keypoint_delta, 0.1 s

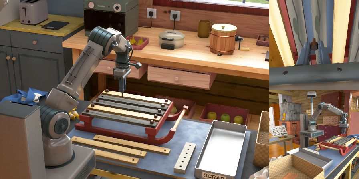R -52 909 1967, -1 100 0, -34 0 -94, 16. Base. Camera 1117, 0 42 91, 100 -1 0

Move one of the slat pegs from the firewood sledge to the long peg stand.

R542498467494500483505500514 B500500500
